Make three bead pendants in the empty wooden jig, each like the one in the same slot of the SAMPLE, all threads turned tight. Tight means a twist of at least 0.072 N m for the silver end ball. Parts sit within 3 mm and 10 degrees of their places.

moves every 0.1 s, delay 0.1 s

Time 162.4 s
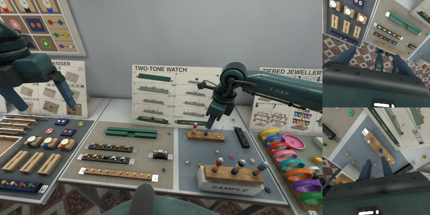C540 R546596336493600505546498589029e614545292 L424556314500600500599500512110e375523262

R491500480500466503500
R492500480500466504500
R492500480500466504500
R491500480500466504500
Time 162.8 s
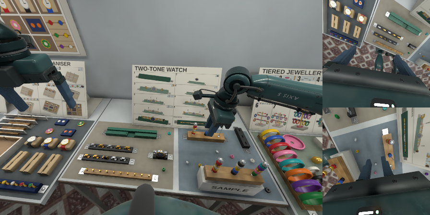C540 R543596327487599501496498600029e616546289 L424556314500600500599500512110e375524262

R491501480499467503500
R492501480498467503500
R492503479498466503500
R493505480498466503500e497500504
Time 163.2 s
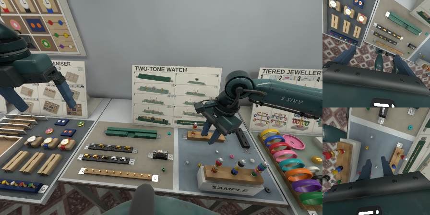C540 R539596318484598492448498585029e616547290 L424556314500600500599500512110e375524262

R493509481497466503500
R493514481497466502500
R495523483497469502500
R496531487497475501500
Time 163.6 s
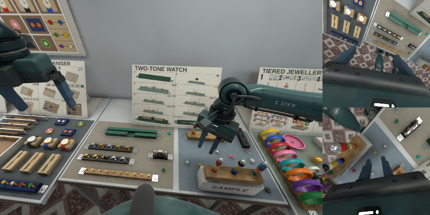C540 R536601309487597481412498548029e613549293 L424556314500600500599500512110e375523262

R498532492498483501500
R499526497499491501500
R500517499500497500500
R500507500
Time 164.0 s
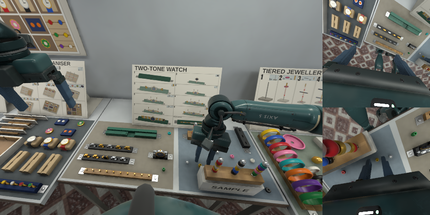C540 R535614306491597476404498528029e611555294 L424556314500600500599500512110e375523262

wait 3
R500500500
hold
hold
R500509500
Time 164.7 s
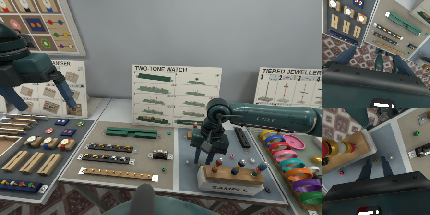C540 R535615307491597476404498528029e611555294 L424556314500600500599500512110e375523262

R500518500
R501520501500500499500
R500517501
R500510500
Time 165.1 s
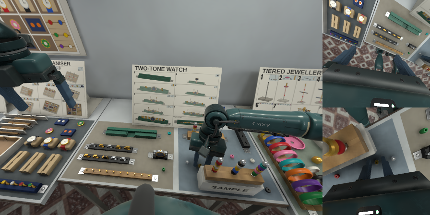C540 R535622307492597476404499528029e610558294 L424556314500600500599500512110e375523262

hold
hold
R500500500
R500500500500500500480
hold
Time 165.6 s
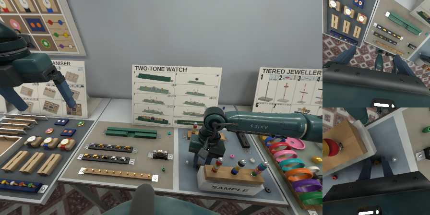C540 R535623307492597476404499528028e610558294 L424556314500600500599500512110e375523262

hold
hold
hold
hold
R500498500500500500497
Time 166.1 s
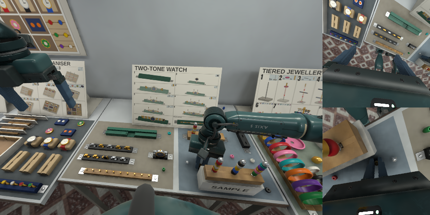C540 R535623307492597476404499528011e610558294 L424556314500600500599500512110e375523262

R500490500
R500480501
R501466502
R502456505e504479501
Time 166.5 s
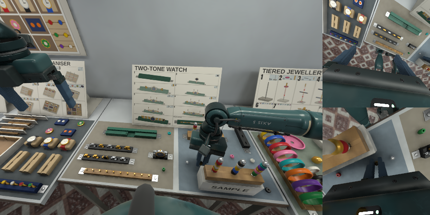C540 R536614307492597476404499528011e611555294 L424556314500600500599500512110e375523262

R507455516
R511460529
R516474540
R520487547
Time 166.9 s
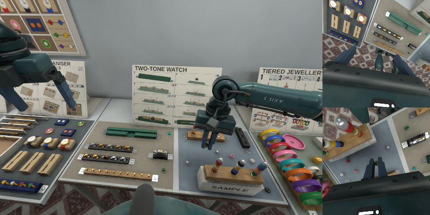C539 R541595322492597476404499529011e611545298 L425554318500600500599500512110e375521266

R520496548
R519500545
R514501534
R509501523
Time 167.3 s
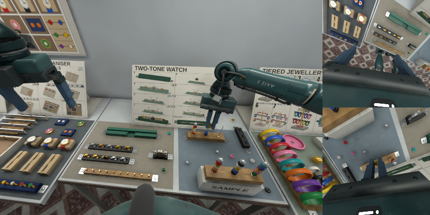C540 R548597337492597476404499528011e607547299 L424556314500600500599500512110e375523262

R505501512
hold
hold
R500500500
hold
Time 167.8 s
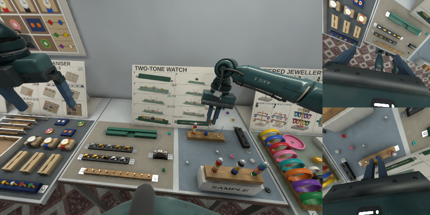C540 R549597340492597476404499528011e606547300 L424556314500600500599500512110e375523262

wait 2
R500505500
R500509500
R500510500
R500510500
